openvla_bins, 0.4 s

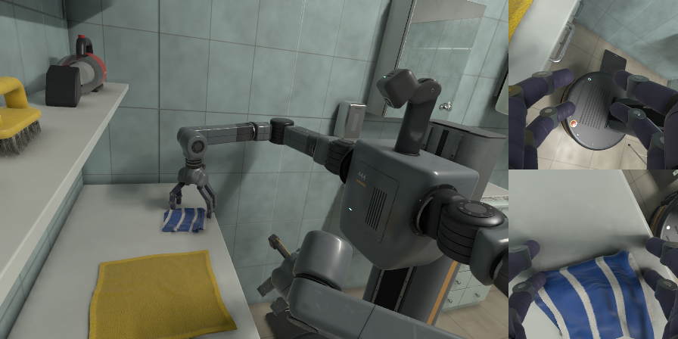R -238 147 1147, -10 90 42, 97 19 -18, 123, tips 22 -72 176, 22 71 176, -22 75 176, -22 -72 176. L 73 273 702, -14 48 87, 77 -49 40, 45, tips 22 32 176, 22 -33 176, -22 -32 176, -22 32 176. Camera 1445, 11 -93 -35

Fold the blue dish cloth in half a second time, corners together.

128 129 128 128 128 128 212 128 128 128 128 128 128 128 122 128 128 128 128 128 128 128 128 128 128 77 128 128 128 128 128 128 128 128 128 128 128 128
